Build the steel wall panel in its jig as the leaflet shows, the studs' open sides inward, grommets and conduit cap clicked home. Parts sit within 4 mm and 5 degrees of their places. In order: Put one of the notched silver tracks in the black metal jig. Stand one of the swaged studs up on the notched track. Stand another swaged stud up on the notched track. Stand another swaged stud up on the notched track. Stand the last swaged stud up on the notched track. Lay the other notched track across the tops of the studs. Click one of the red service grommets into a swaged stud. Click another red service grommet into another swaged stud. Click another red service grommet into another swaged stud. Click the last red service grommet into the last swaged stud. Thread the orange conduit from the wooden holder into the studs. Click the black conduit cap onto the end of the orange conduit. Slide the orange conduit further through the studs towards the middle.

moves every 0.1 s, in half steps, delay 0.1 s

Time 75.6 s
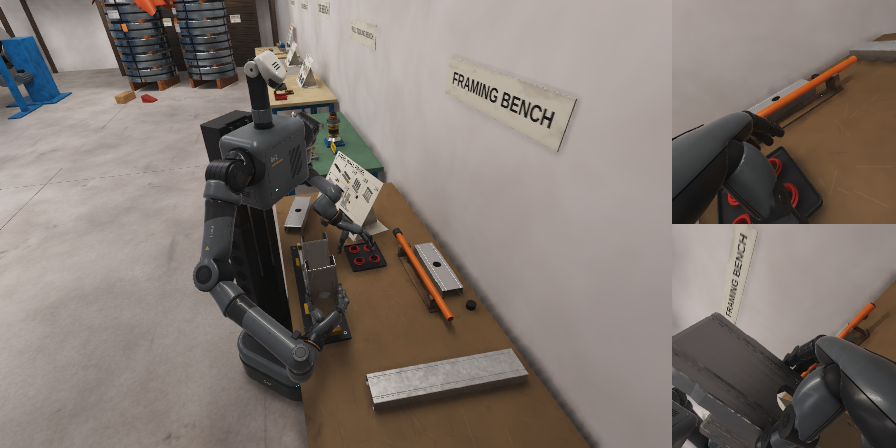C535 R484693437479481596598496521083t517498624i528597626m506597625r483598622e407667433 L511720522510596473401511499096t517518620i530389621m506388622r482388618e453674622

Ri499477502r499493501
R499502502i499477502r499493501
R496514503501502498500i499477502r499493501
R496520503i499477502m499483500r499493501
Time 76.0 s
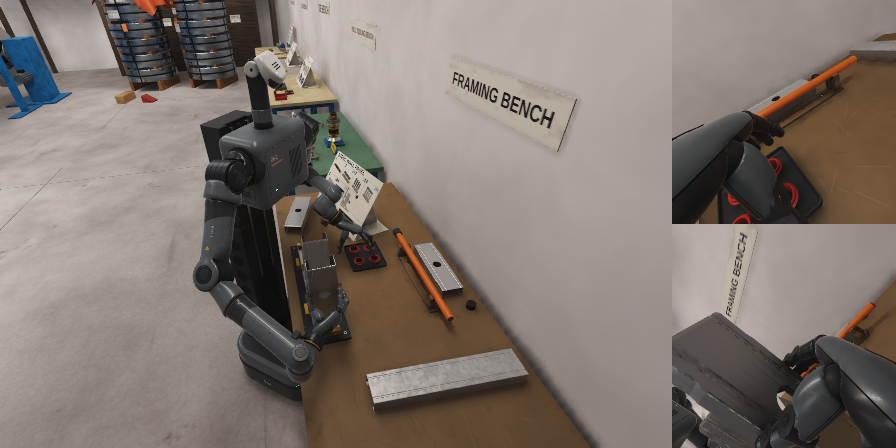C535 R484693437479481596598496521083t517498624i528597626m506597625r483598622e406667433 L511720522510596473401511499096t517518620i530389621m506388622r482388618e453674622

R498518499i499477502m499483500r499493501
R500512500i499477502r499493501
R498506499i499477502r499493501
R497502496501500503500i499477502m499483499r499493501
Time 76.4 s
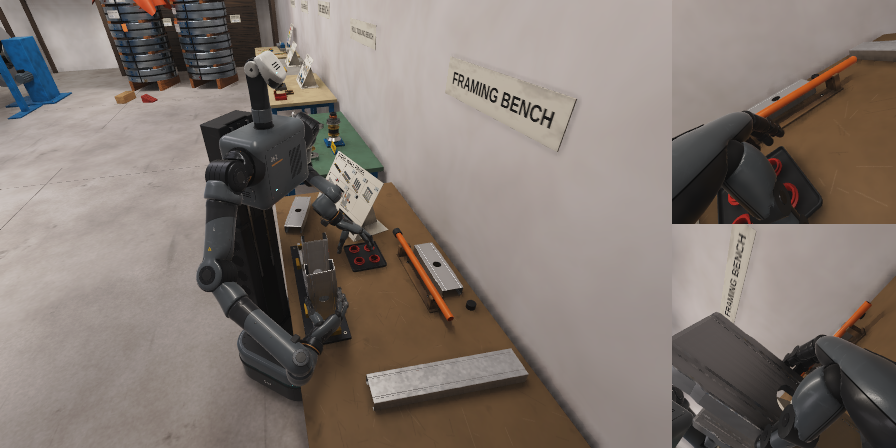C535 R483697437480481596598495520083t517498624i528597626m506597625r483597622e408668434 L511720522510596473401511499096t517518620i530389621m506388622r482388618e453674622

R501500494500500504500i499477502m499483499r499493501
R505500496497500505500i499477502r499493501
R507502504494500503500i499477502r499493501e499492490
R505502512490498501500i499477502r499493501
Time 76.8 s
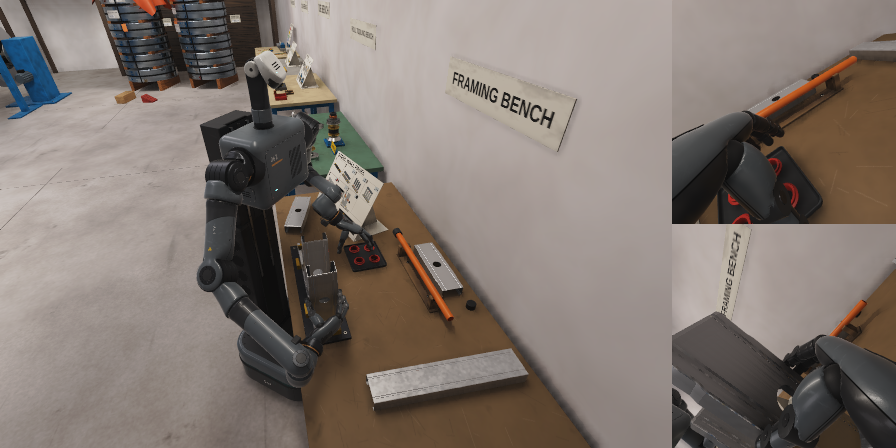C535 R484698436480481596598498520083t517498624i528597626m506597625r483598622e409668433 L511720522510596473401511499096t517518620i530389621m506388622r482388618e453674622

R501500519486498501500t503546496i499477502r499494500
R497498526480500498500i499477502r499494500
R493498533477500496500i500477502r499494501
R493496533478500495500i500477502r499492501
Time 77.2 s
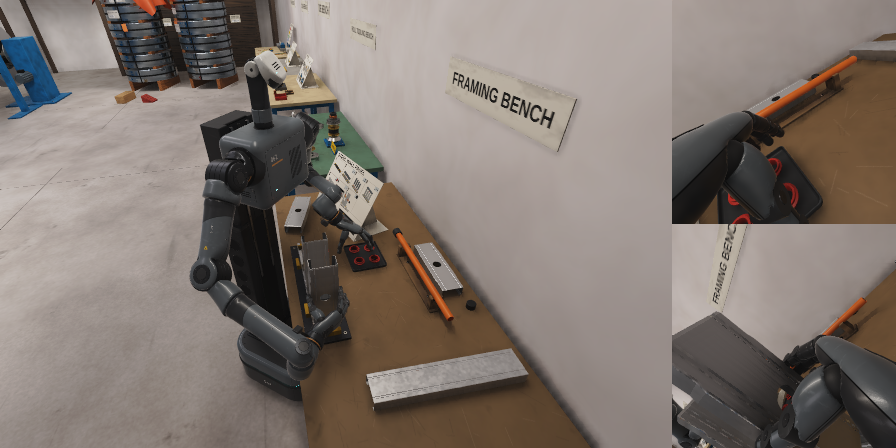C535 R484698440479493598598500521083t517498624i528597626m506597625r483598621e405666432 L511720522510596473401511499096t517518620i530389621m506388622r482388618e453674622

R497498519i500477502r499492501
Ri500477502r499493501
Ri500477502r499493501
Ri500477502r499493501
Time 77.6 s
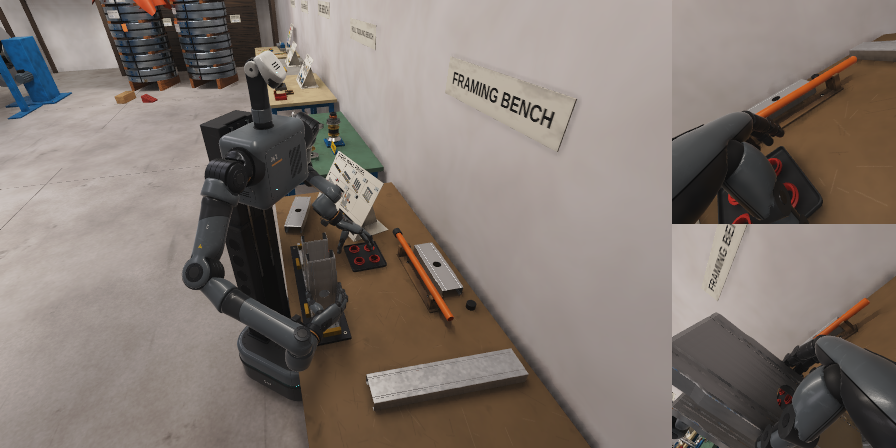C535 R483698444479501598598500521083t517498624i528597626m506597625r483598622e400665432 L511720522510596473401511499096t517518620i530389621m506388622r482388618e453674622

R500502500i500477502r499493501
R499514502i500477502r499493501
R499524502i500477502r499493501
R500528500i500477502r499493501
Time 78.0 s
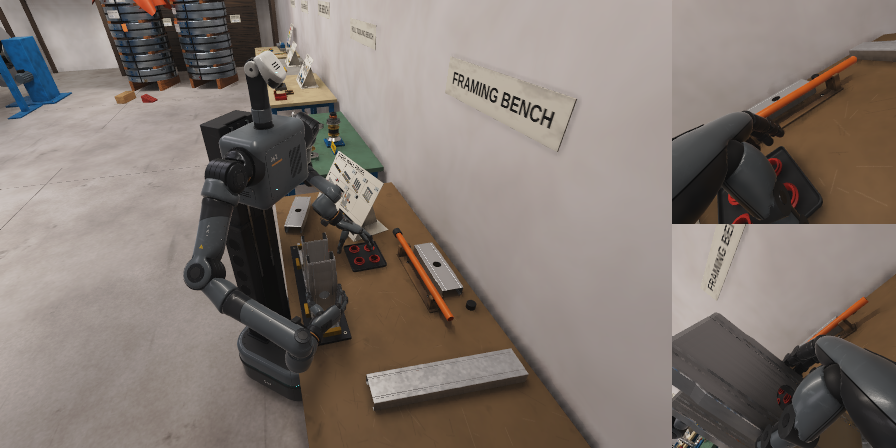C535 R483701444479501598598500521083t517498624i528597626m506597625r483598622e401665433 L511720522510596473401511499096t517518620i530389621m506388622r482388618e453674622

R500524500i500477502r499493501
R500518500i500477502r499493501
R500512500i500477502m499483500r499493501
Ri500477502m499483500r499493501
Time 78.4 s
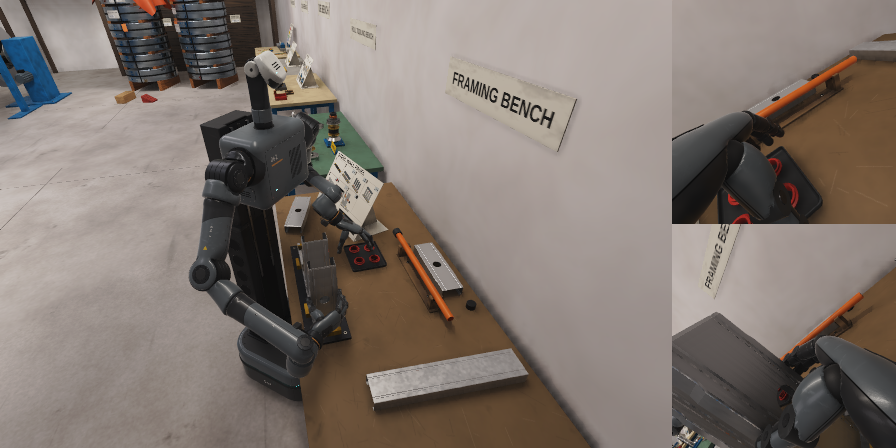C535 R483705444479501598598500521083t518498624i528597626m506597625r483597622e403667434 L511720522510596473401511499096t517518620i530389621m506388622r482388618e453674622

R499504502i500476502r499493501
Ri500477502m499483499r499494501
Ri500477502m499484499r499494500
Rt501528500i500486502m499490500r499496500
Rt500505500i500498500m500498500r500499500
Rt500499500i500501500m500501500r500501500
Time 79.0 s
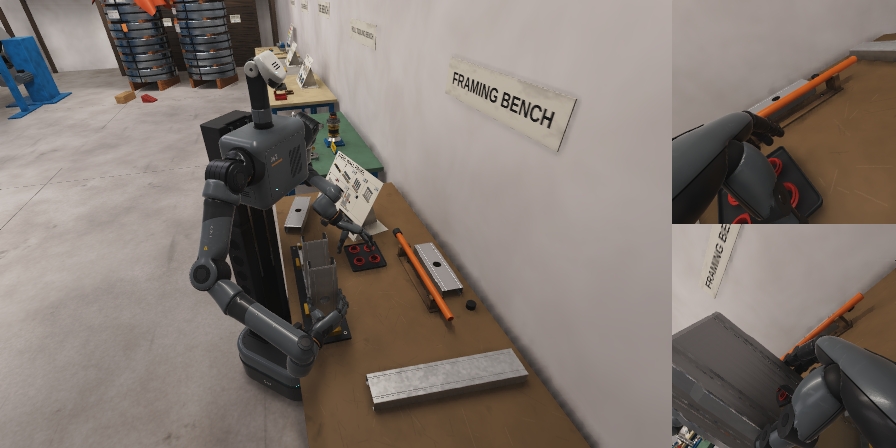C535 R483706444479501598598500521083t519497624i528598626m506597625r483597621e404667434 L511720522510596473401511499096t517518620i530389621m506388622r482388618e453674622

R498504499t500499500i500501500m500501500r500502500
Rt499499501i500501500m500502500r500502500
Rt500499500i500501500m500502500r500503501
Rt499493498i501507497m500509500r499508500
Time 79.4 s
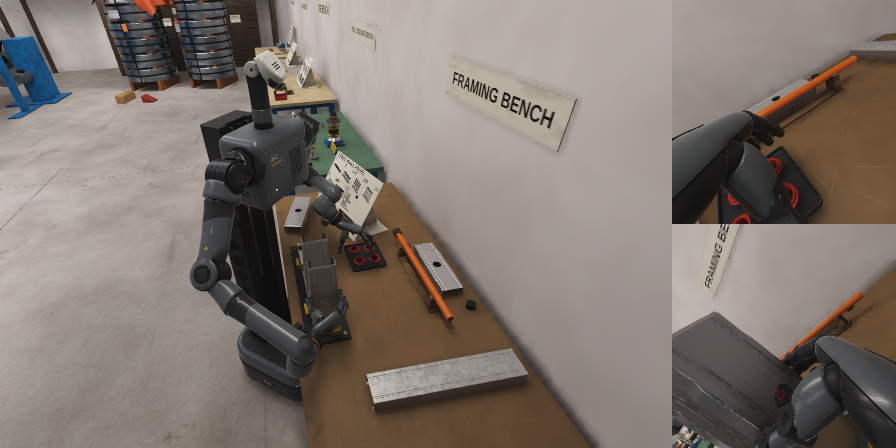C535 R483706444479501598598500521089t518494624i528600625m506600625r483600621e404667434 L511720522510596473401511499096t517518620i530389621m506388622r482388618e453674622

Rt499491497i501509496
Rt499493498m500506499r500505499
Ri500502499
Ri500499501r500501499
